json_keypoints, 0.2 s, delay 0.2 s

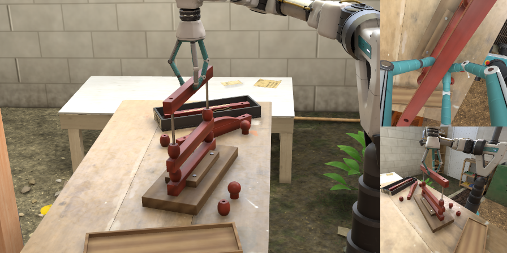R 513 -232 1030, 1 2 -100, -94 34 0, 16, tips 0 -23 199, 3 9 195, -4 9 195. Base. Camera 494 1457 1612, 2 -92 -39, -100 0 -4
{"arm": {"points": [512.7, -234.6, 1150.1, 530.3, -237.9, 1030.1, 496.5, -225.8, 1030.2], "thumb": [0.0, -23.0, 198.5], "index": [3.4, 9.4, 195.1], "middle": [-4.3, 9.2, 195.2]}, "base": [0.0, 0.0, 0.000]}

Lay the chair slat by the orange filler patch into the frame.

{"arm": {"points": [511.6, -234.9, 1139.2, 540.5, -242.1, 1019.1, 484.3, -222.1, 1019.2], "thumb": [0.0, 19.0, 181.4], "index": [-18.7, -24.6, 177.0], "middle": [18.8, -20.6, 178.2]}, "base": [-0.1, 0.0, 0.000]}
